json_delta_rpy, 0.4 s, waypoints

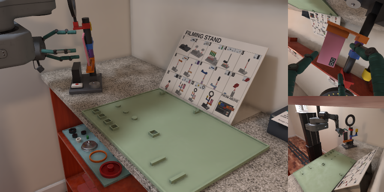R 399 280 1095, 90 -44 1, 23 44 -87, 112. Camera -2 -810 1386, 52 74 -43, 82 -57 -1

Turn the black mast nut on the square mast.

{"arm": {"position": {"x": -45.5, "y": 22.1, "z": 0.0}, "rotation": {"roll": 0.0, "pitch": 0.0, "yaw": -0.1}}}
